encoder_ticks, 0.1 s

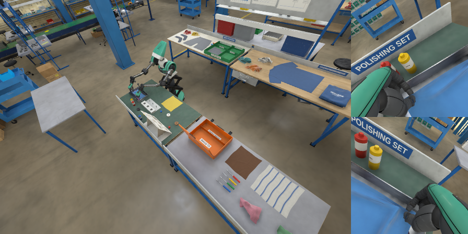R joints 67 12 -32 63 29 -71 25, 719 -101 66, 0 18 -98, 100 4 0, 0, tips 16 46 122, 16 62 124, 6 45 62, -10 43 56, -22 42 51. L joints 69 12 -36 61 32 -69 26, 722 98 64, -1 -17 -99, -100 4 0, 0, tips 16 -44 122, 16 -58 124, 7 -45 62, -10 -43 56, -22 -42 51. Torso joints 198. Base. Camera 1298 1946 1656, -35 -53 -78, -74 66 -12
2805,2179,1683,2764,2381,1241,2327,0,16,46,122,16,62,124,6,45,62,-10,43,56,-22,42,51,2828,2190,1638,2744,2409,1257,2343,0,16,-44,122,16,-58,124,7,-45,62,-10,-43,56,-22,-42,51,198,0,0,2048

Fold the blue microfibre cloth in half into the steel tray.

2807,2177,1682,2757,2378,1245,2331,0,16,48,121,16,59,124,6,45,63,-10,43,56,-21,41,51,2829,2188,1639,2737,2410,1263,2340,0,17,-56,117,19,-44,118,7,-45,63,-10,-42,56,-21,-41,51,198,0,0,2048
